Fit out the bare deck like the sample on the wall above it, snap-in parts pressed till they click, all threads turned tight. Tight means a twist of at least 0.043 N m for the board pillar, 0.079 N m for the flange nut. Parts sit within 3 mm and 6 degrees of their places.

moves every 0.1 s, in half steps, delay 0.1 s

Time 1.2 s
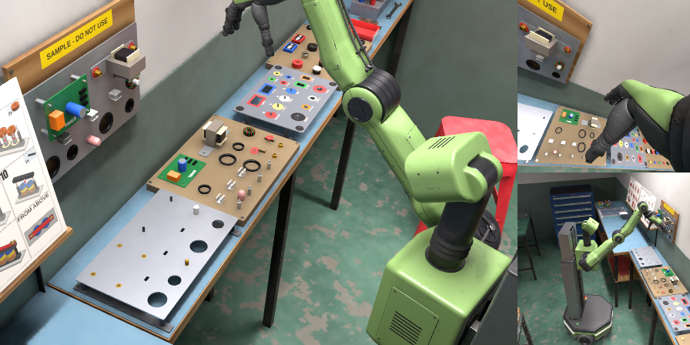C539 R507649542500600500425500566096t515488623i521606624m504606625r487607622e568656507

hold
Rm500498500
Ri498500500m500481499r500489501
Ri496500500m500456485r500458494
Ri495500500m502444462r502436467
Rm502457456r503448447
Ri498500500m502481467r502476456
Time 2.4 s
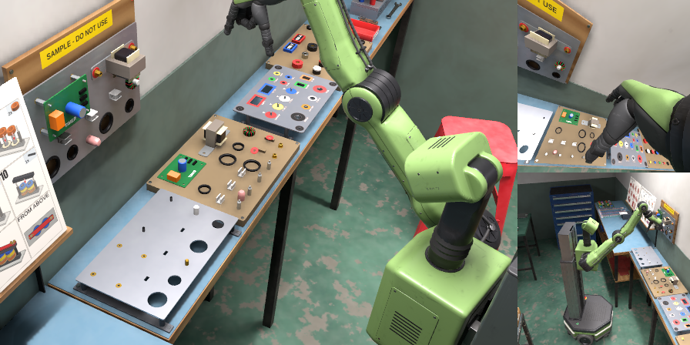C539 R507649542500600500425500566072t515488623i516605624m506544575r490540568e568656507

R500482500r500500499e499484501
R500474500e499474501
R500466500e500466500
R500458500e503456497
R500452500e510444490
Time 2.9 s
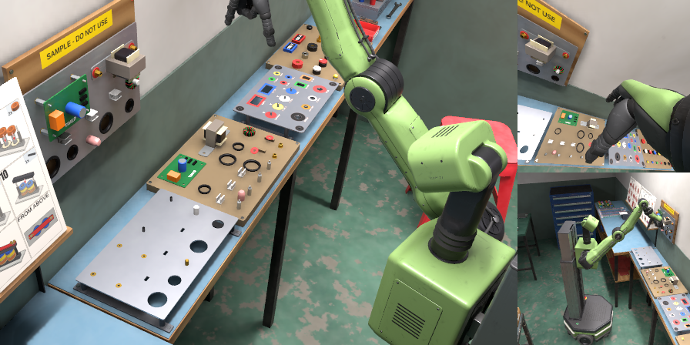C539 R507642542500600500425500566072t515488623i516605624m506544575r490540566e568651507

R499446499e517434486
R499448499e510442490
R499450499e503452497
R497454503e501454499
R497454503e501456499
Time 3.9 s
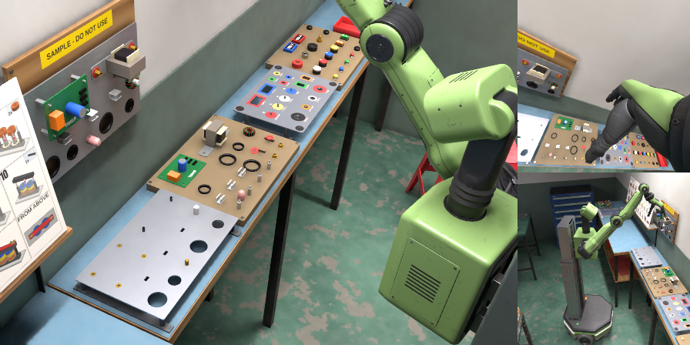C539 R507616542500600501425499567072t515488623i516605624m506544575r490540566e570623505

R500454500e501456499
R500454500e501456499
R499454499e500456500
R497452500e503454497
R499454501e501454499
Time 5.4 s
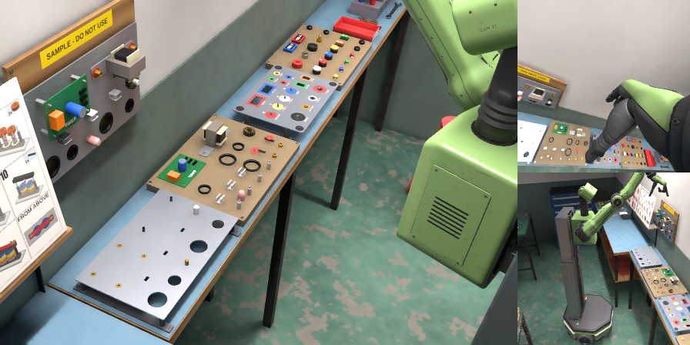C539 R507579542500600500425500566072t515488623i516605624m506544575r490540566e569587506

R500490500e499492501
hold
hold
hold
hold
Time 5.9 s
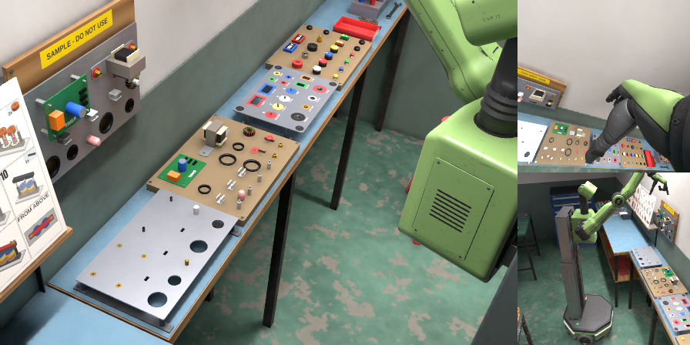C539 R507577542500600500425500566072t515488623i516605624m506544575r490540566e568585507

R494520520494504500500t500502501i500498501
R489546542490510501500t500510501i499490501
R485576569486514503500t500512501i499489501
R481598588483518506500t500514501i500487501
R485610592484522507500i500487500
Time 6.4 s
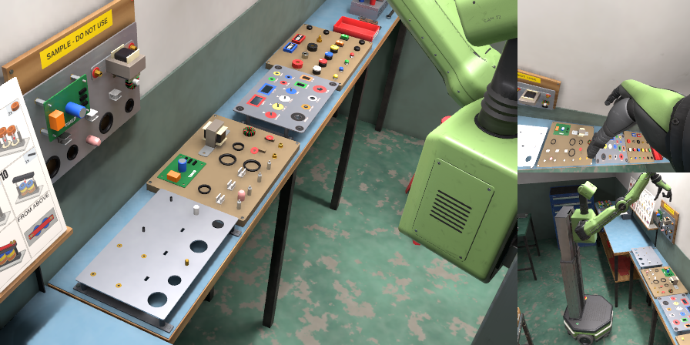C539 R505589552498600492431504572058t515496624i515595625m506544575r490540566e565593514

R492616585486524506500i500487500
R502620578487524504500t500502498i500489500
R510624575490524504500t500508499i500488500
R517628571490524504500t500510500i500488500
R526630565492526503500t500511500i500489500
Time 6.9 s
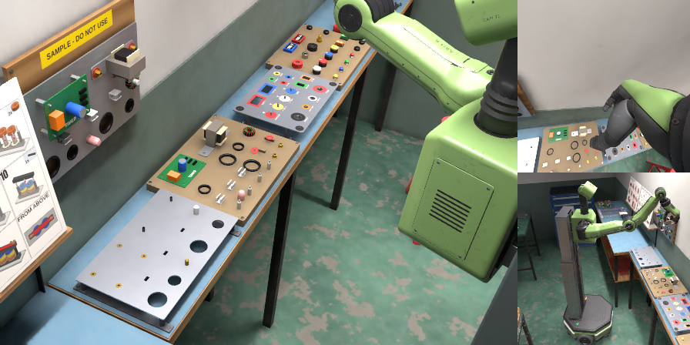C539 R504622574489598481448510585037t515508624i515576626m506544575r490540566e561623530

R536630555493526501500t500511500i500495500
R543630545496524501500t500510500i500496500
R551630536499524499500t500510500
R558630532499524499500t500509498i501487497m500500499r500500499
R567628524500524497500t500502500i500499500r501500500
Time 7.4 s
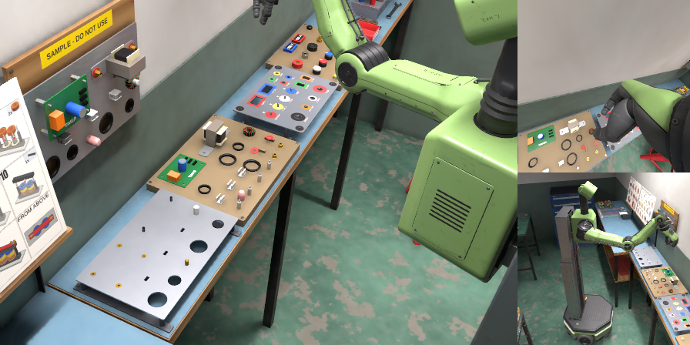C539 R515659587483597480470514594017t515524625i515568626m506544575r490540566e567657537

R572626515501522496500t501507498i501493498r500500499
R578622504503520494500t500499501i499506501r500500501
R585616494504520493500m500500501
R592612484504518493500
R595608475506516491500
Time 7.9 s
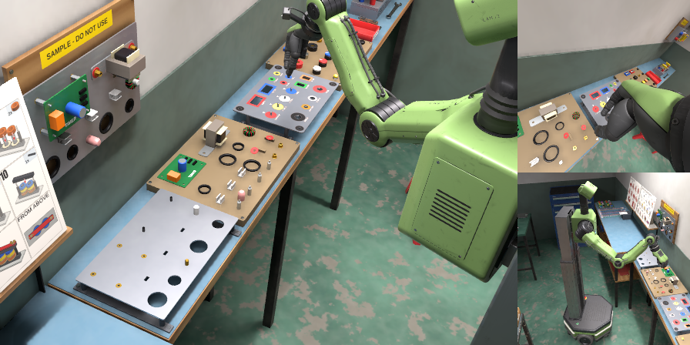C539 R536692589484598487490512599013t515527624i515566625m506544574r490540566e586688535

R597600464508514491500
R602592454508512491500
R603582441507510490500
R606574430507506490500
R604562420507502490500
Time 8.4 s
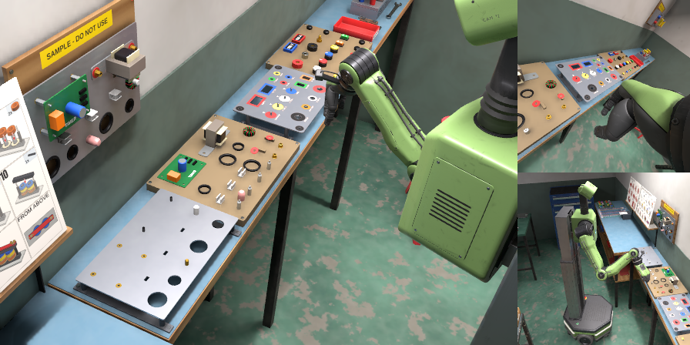C539 R564718577490599496503504600014t515526625i515567625m506544575r490540567e616711524

R601550412506500489500
R593536406504496490500
R583526408501494493500
R562518426499494493500
R542512449
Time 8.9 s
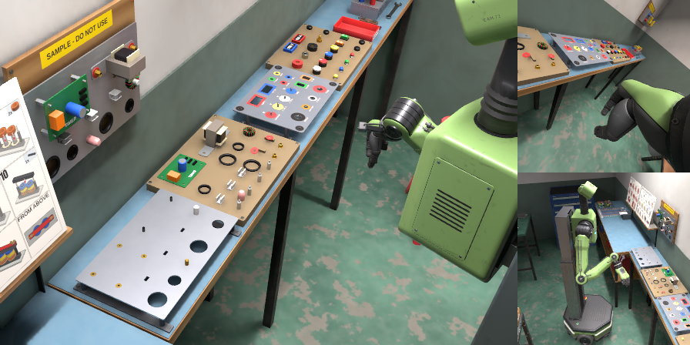C539 R589729553498600501500499600014t515526625i515567625m506544575r490540567e651715508

R520506474
R504502493499500499500
hold
hold
B500500499
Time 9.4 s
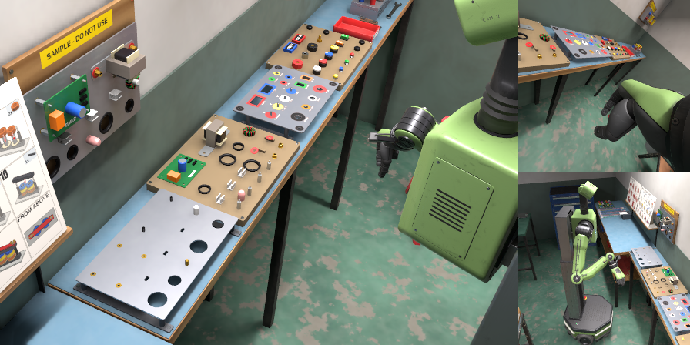C539 R593730548500600500499500600014t515526625i515567625m506544575r490540567e659713504

B500500492
B500500479
B500500464
R503500500 B500500451
B500500441
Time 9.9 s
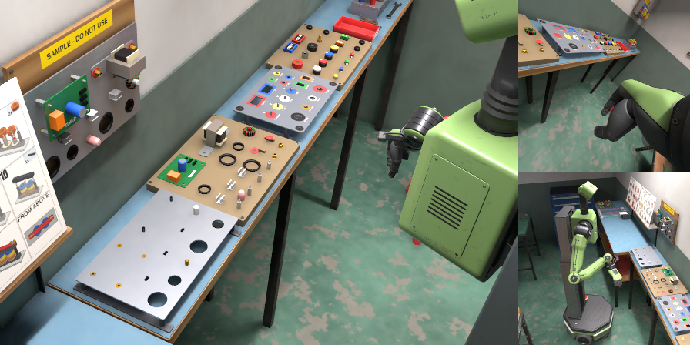C539 R602730549500600500507500600014t515526625i515567625m506544575r490540567e663713501

R501500499 B500500434
B500500430
B500500428
B500500430
B500500435
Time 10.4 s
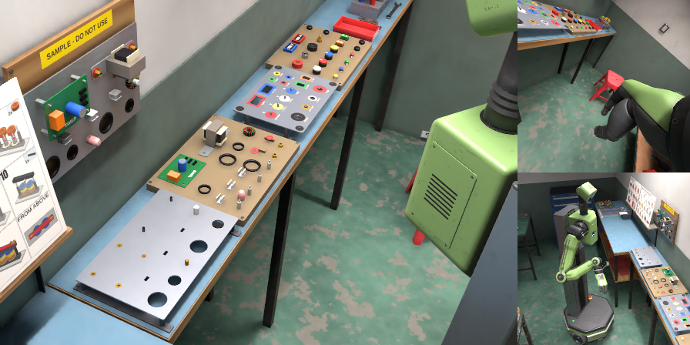C539 R633730546500600500532500595014t515526625i515567625m506544575r490540567e679713485

B500500443
B500500453
B500500467
R499500501 B500500481
B503500493
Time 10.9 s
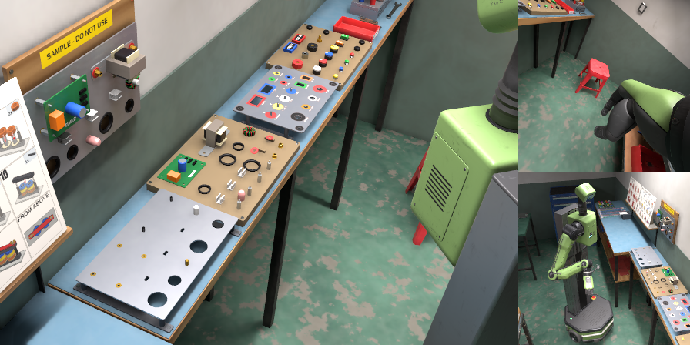C539 R653730540500600500549500587014t515526625i515567625m506544575r490540567e688713470

B514500497
B529500495
B542500492
B546500491
B541500491
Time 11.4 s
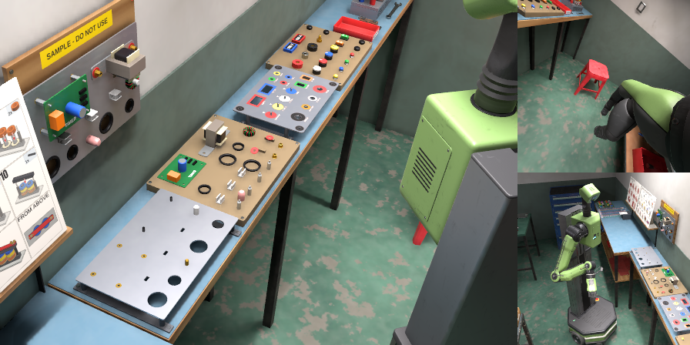C539 R651730552500600500551500586014t515526625i515567625m506544575r490540567e686713478

R500498497 B528500493
hold
B500500504
B498500512
B499500521
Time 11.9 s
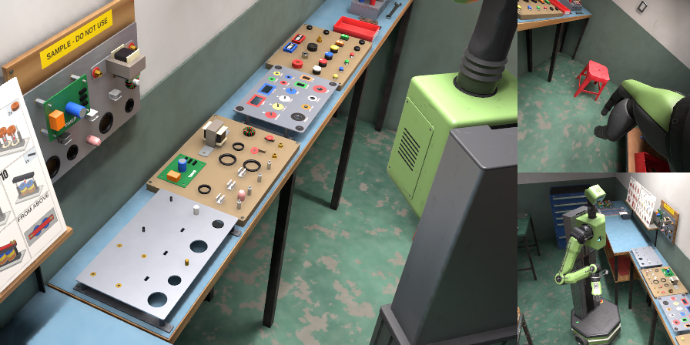C539 R649730560500600500551500586014t515526625i515567625m506544575r490540567e682713489

B500500529
B501500536
B500500542
R499498499 B500500548
B500500554
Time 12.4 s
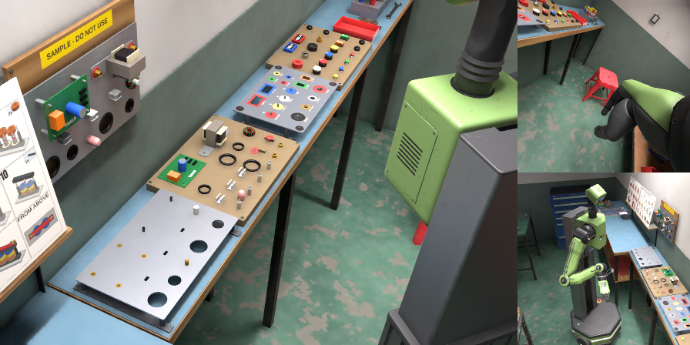C539 R635730566500600500540500592014t515526625i515567625m506544575r490540567e678713498

B500500560
B500500564
R499500499500498500500 B500500569
B500500573
B500500577
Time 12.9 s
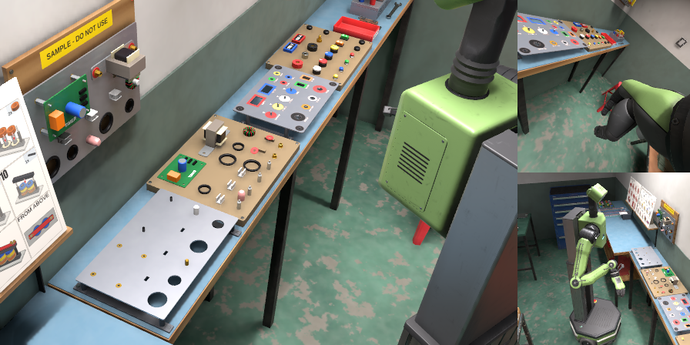C539 R607730571500600500516500599014t515526625i515567625m506544575r490540567e665713515

R499500501 B500500580
B500500581
B500500582
B500500583
B500500582
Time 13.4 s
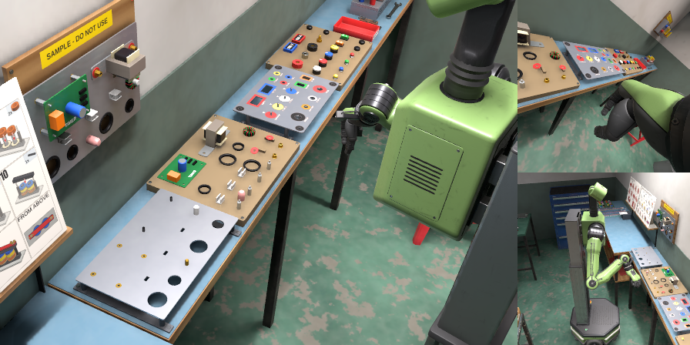C539 R571730567500600500485500599014t515526625i515567625m506544575r490540567e644713531

B500500581
B500500580
B500500577
B500500574
B500500570
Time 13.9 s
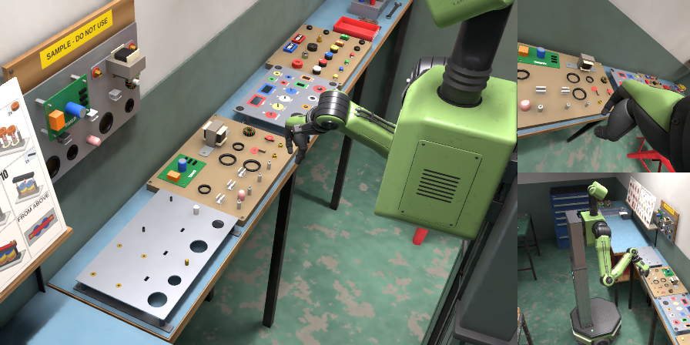C539 R538730553500600500456500590014t515526625i515567625m506544575r490540567e618713541

B500500565
B500500561
B500500555
B500500548
B500500542
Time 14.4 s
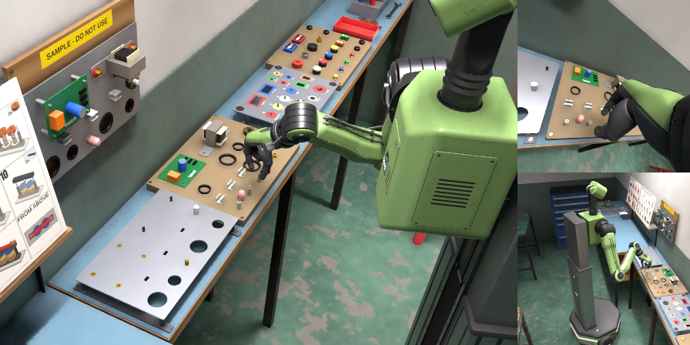C539 R516730536500600500436500577014t515526625i515567625m506544575r490540567e597713542

R503500500 B500500536
B500500528
B500500520
B500500513
R501500501500502500500
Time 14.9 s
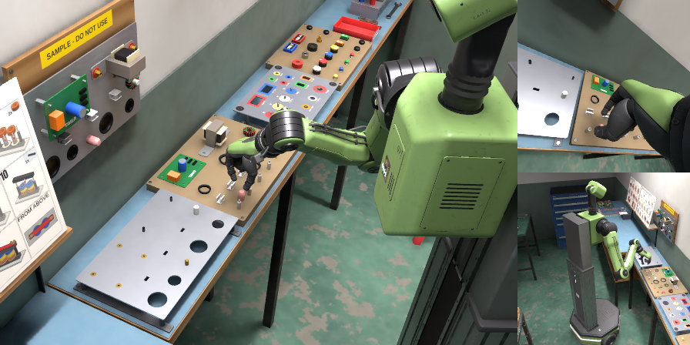C539 R508730526500600500428500569014t515526625i515567625m506544575r490540567e586713541

hold
hold
hold
hold
R507516507500502500500
R511530514
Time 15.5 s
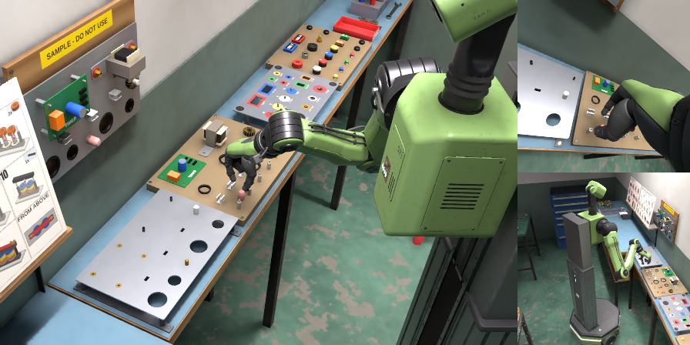C539 R508730525500600500428500570014t515526625i515567625m506544575r490540567e585713541

R509538511500496500500
R504538504500488500500
R501524501
hold
R499500499
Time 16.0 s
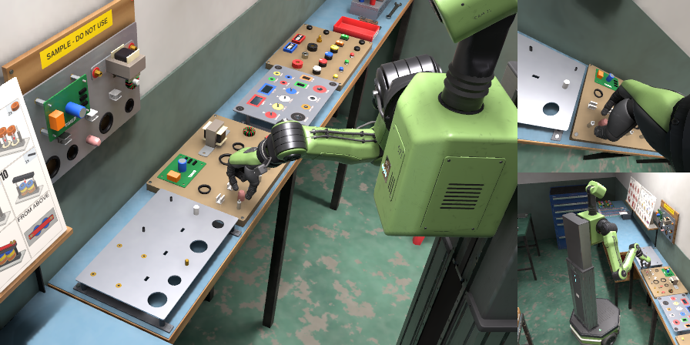C539 R510738528500600500425500567014t515526625i515567625m506544575r490540567e593710544

hold
hold
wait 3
R497510494500492500500
R496520490500484500500
R496524493500486500500
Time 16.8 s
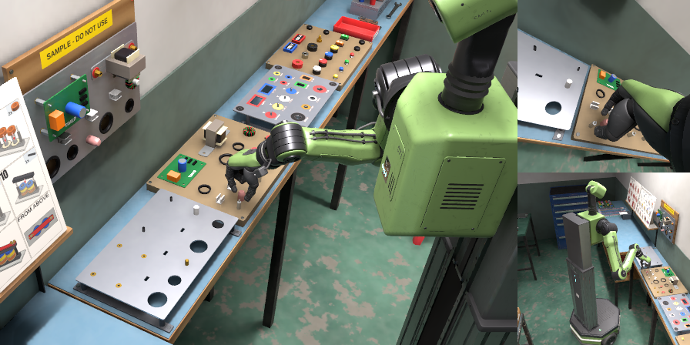C539 R509740527500600500423500564014t515526625i515567625m506544575r490540567e593710544

R500524497500490500500
R501522499500492500500
R500518500500494500500
R500512500500496500500
hold
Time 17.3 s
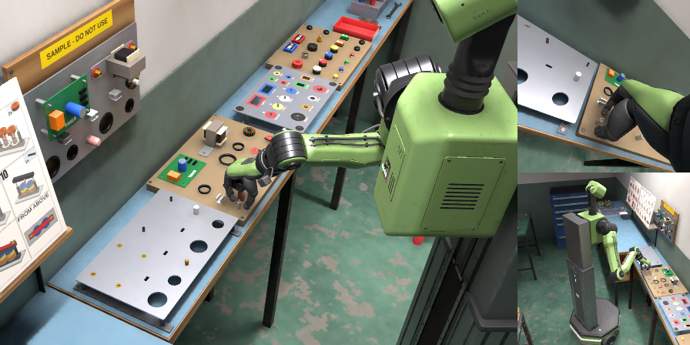C539 R509746526500600500418500557014t515526625i515567625m506544575r490540567e596710543

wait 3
Rt500505500i500497500
Rt500506500i500496500
Rt500506500
Rt500505500i500496500
Rt499505500i500496500
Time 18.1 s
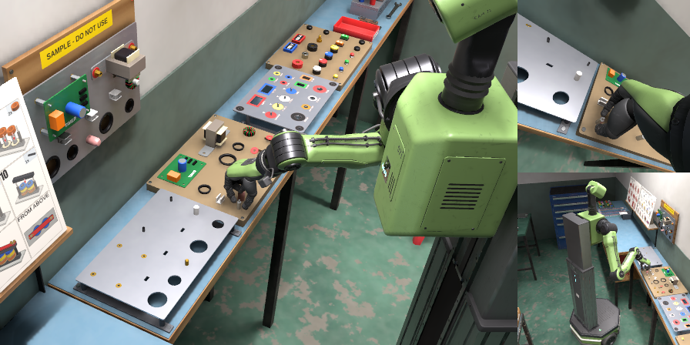C539 R509746526500600500417500556007t515531625i515564625m506544575r490540567e597710543

Rt499505500i500496500
Rt500505500i501496500
Rt500505500i500496500
Rt500502500i500495500
Rt500504499i500497499m500500499r500500499
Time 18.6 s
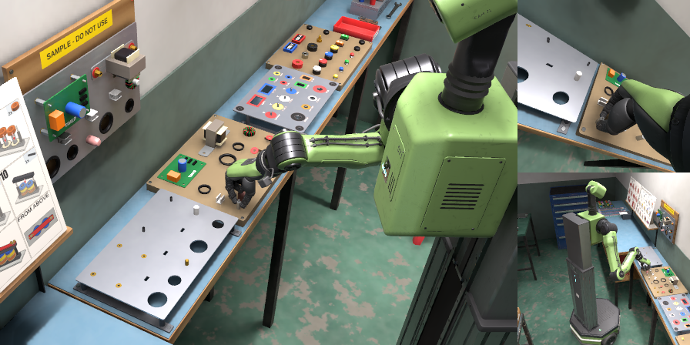C539 R509746526500600500417500556000t515537625i516559626m506544575r490540567e597710543

Rt501507497i501494497m500500497r500500497
hold
Rt501509497i501492498m500500497r500500497
Rm500500497r500500497
Rm500500497r500500497
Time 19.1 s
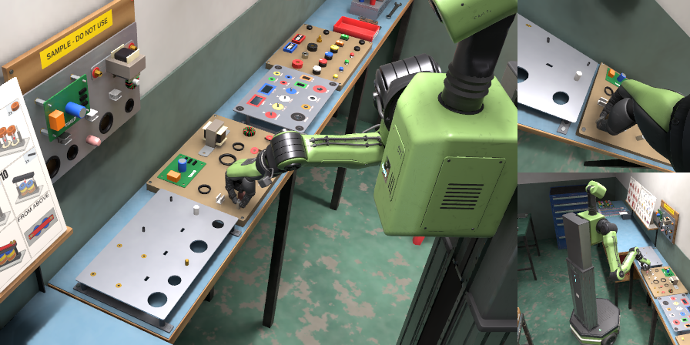C539 R509746526500600500417500556000t515538624i516558625m506544572r490540564e597710543

R497496497m500500497r500500497
R489482492499502501500
R474466478496504504500m500500497r500501498
R446466452490496507500
R419472431489486509500
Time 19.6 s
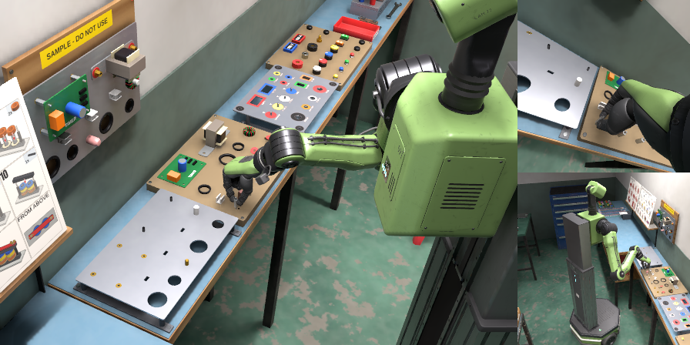C539 R506742524499600499418500558000t515538624i516558626m506544568r490540560e593712540

R405476420489478509500
R401476416490474507500
R401478416493470507500
R401480413497466506500
R401484413501460504500
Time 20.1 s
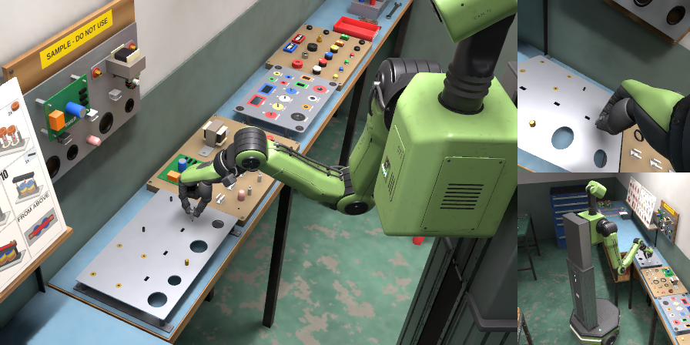C539 R481735503493599488408498540000t515538624i516558626m506544566r490541559e570724514

R399490411507456504500
R399496411511452506500
R401500410516450507500
R403508413516452507500
R409516418514460506500
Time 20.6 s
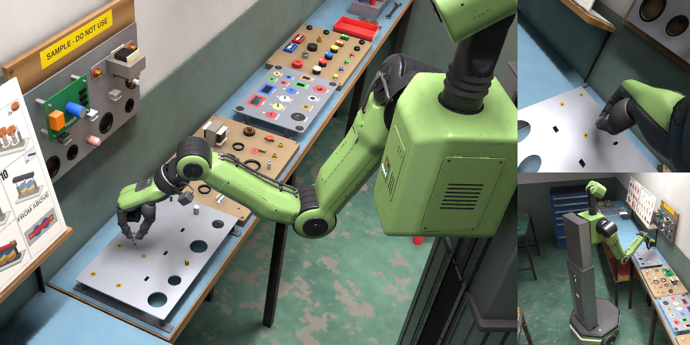C539 R453733479494600494400494497000t515538624i516558626m506544566r490541559e545719491

R433526440509474503500
R459530462501490501500
R482522485
hold
R500502500500500500500
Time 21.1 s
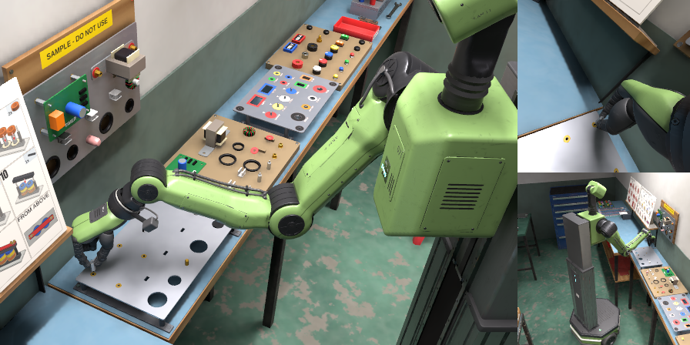C539 R436738465493600499403493476000t515538624i516558626m506544566r490541559e533711482

R500500500
hold
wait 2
R500502500
R499504501
R499504501t500507498i501491497m500500499r500501499
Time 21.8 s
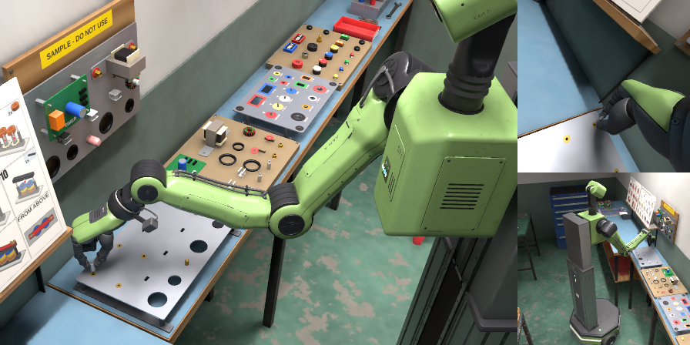C539 R436738465493600499403493476000t515538624i516558626m506544566r490541559e533711482

R500504500
R500504500
R500506500
R500506500
R500506500
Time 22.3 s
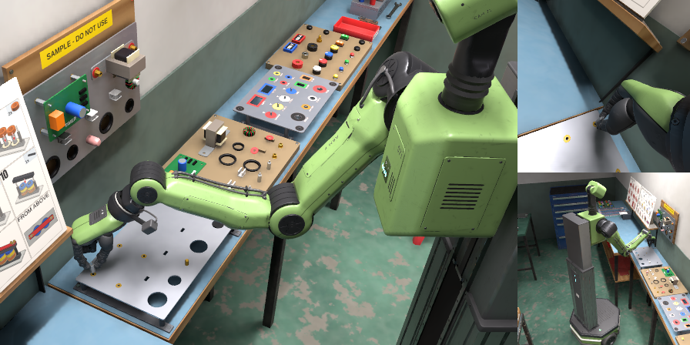C539 R436740465493600499403493476000t515538625i516557626m506544566r490542558e533711482

hold
hold
hold
R500500500t500504499i500496499
R500502500t500501500i500499500
Rt500498500i500502500
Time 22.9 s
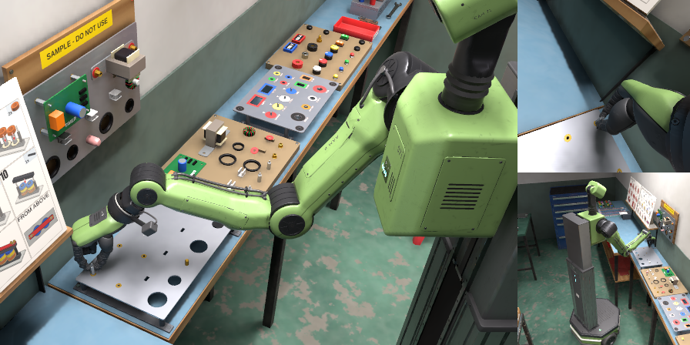C539 R436741465493600499403493476000t515538625i516558626m506544566r490542558e533711482

Rt500497500i500503500
Rt500496500i500504500
R500502503499502499500t500495500i499504500m500500502r500499502
R500506508501502493500i499502500m500499505r500499505
R494508511503502486500t500498500r500499505
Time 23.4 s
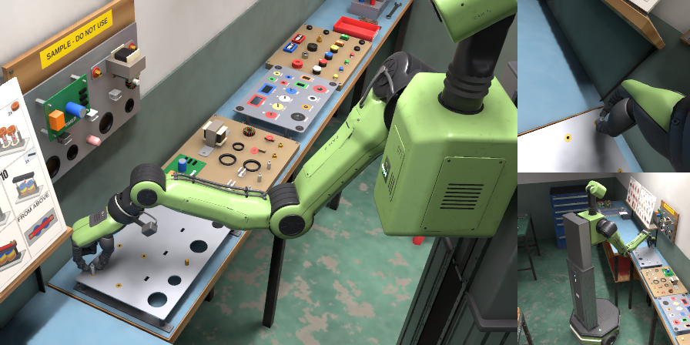C539 R436741466493600499403493477005t515533625i516562626m506544566r490542558e533711483

R479506496501498490500m500500505r500499505
R470502476500494497500m500499503r500499504
R498500465500490500500m500500502
R532500467500488500500t503506499m500500502
R542500497500498500500t506508498
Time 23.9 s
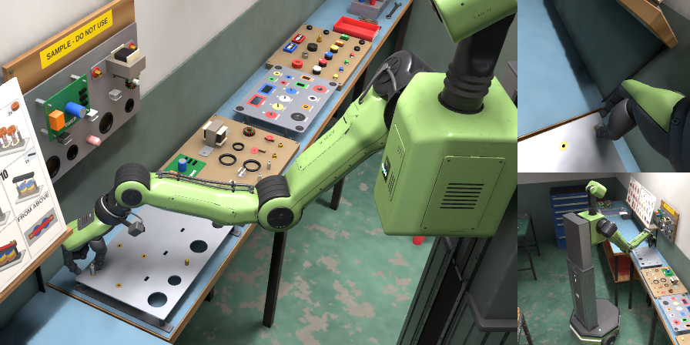C539 R433742463500600500404500474013t510525625i515562626m506543572r490540566e527706481

R530500535500510500500t502503499
R495500551500516500500
R463502543500514500500t500499500m500500501
R458502506501502499500i500494498
R472500463500490500500i500498499
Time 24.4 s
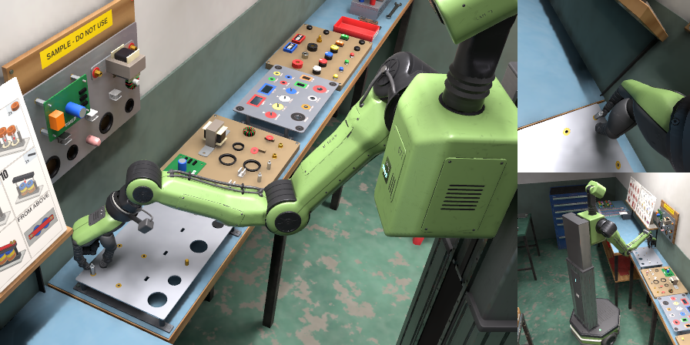C539 R436742469500600500402500480006t515532624i515563626m507543574r490540566e530709484

R507498450500486500500
R538498462500488500500i500501500
R544500496499498501500t509504500
R528500534500508500500
R495502548500514500500t501501500
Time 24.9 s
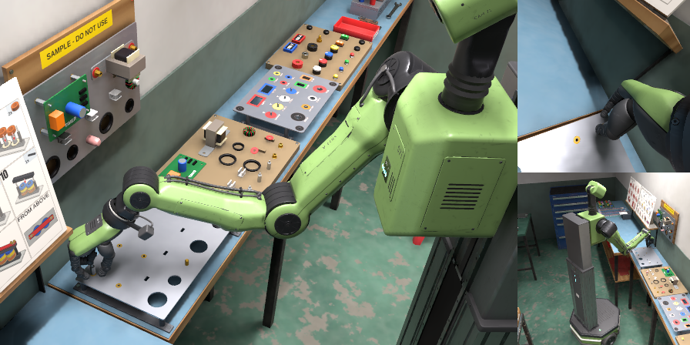C539 R438742462500600500404500472007t515531624i515562625m507543575r490540566e531709481

R462502541500514500500t499500500
R458502512501504499500i499495499
R472498466500492500500
R507498450500486500500i500499500
R537498460500486500500t503501500
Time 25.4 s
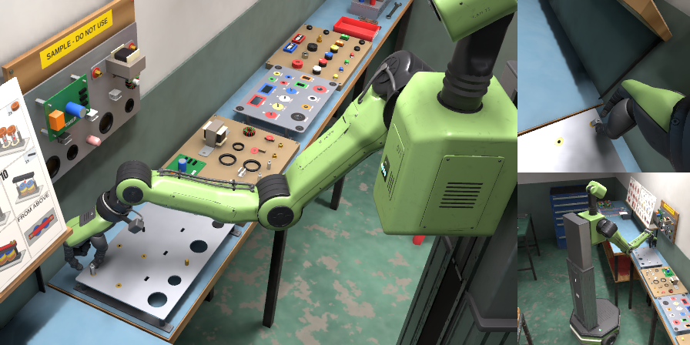C539 R432742466500600500403500477007t513530624i515562625m507543575r490540566e527706483

R544500496500498500500t510503501
R530500535500510500500
R495502548500516500500t501501500
R463502540500514500500
R458502512501504499500t499500500i499495499
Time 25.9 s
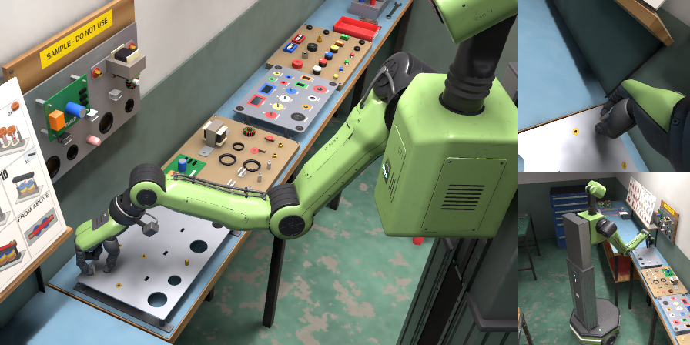C539 R438742466500600500403499477008t516532625i516566626m507543575r490540566e532710483

R472498466500490500500
R507498450501484501500i499500500
R537498460500486500500i500501500
R544500496499498499500t510503500
R530500535500510500500
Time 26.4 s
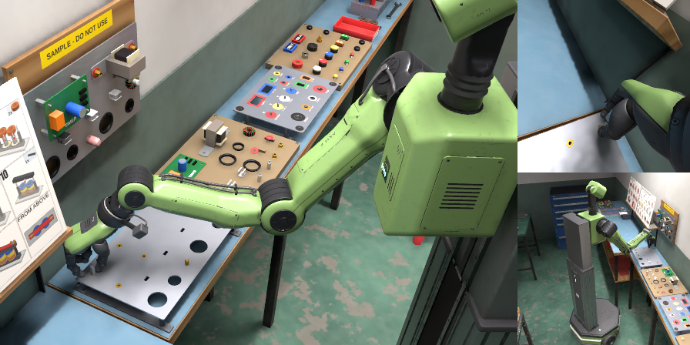C539 R436742462500600500404500471008t511529625i515562625m507543575r490540566e529708480

R495502548500516500500t501501500
R463502540500514500500i499498500
R458502509500504500500t499500500i499494499
R472498466500492500500i500498500
R505498452500486500500
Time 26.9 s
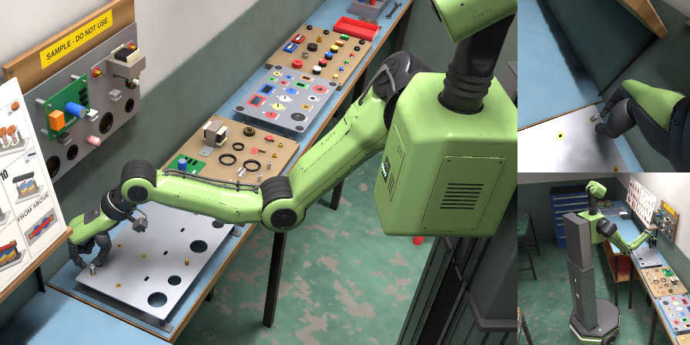C539 R433743468500600500402500479006t515532625i515563626m507543575r490540566e528707484

R537498460500486500500
R544500496500496500500t510504500
R530500535500508500500
R495500548500516500500t501501500
R463502543500514500500
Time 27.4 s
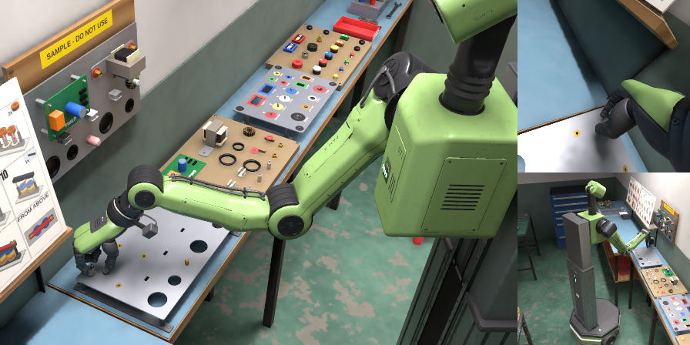C539 R439742464500600500403500474007t516531624i516564626m507543575r490540566e533710482

R458502512501504499500t499500500
R472500466500492500500
R505498449501486501500
R537498460500486500500
R544500496500498500500t510504500
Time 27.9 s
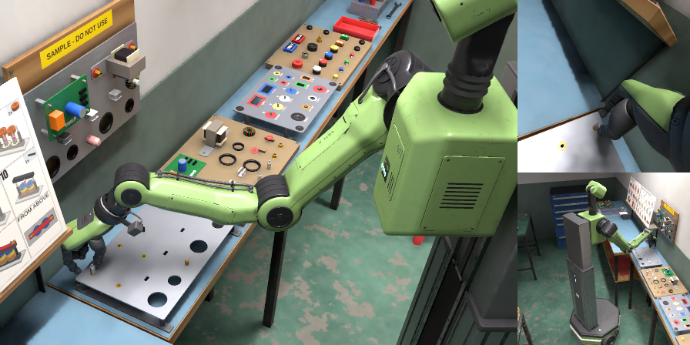C539 R433742464500600500403500474009t507528624i515562626m507543575r490540566e527706482

R530500535500510500500
R495502548500516500500t501501500
R463502540500514500500t499500500
R458502509501504499500
R472498466500490500500
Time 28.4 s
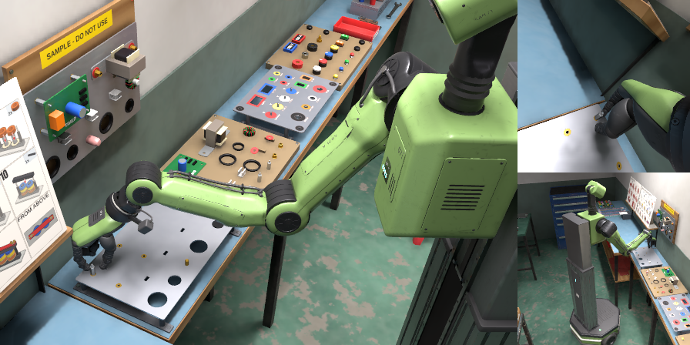C539 R436742468500600500402500480006t516532624i515563626m507543575r490540566e530709484

R507498450501486501500
R538498462500486500500
R544500496500498500500t510503500
R528500534500510500500
R495502548500516500500t501501500
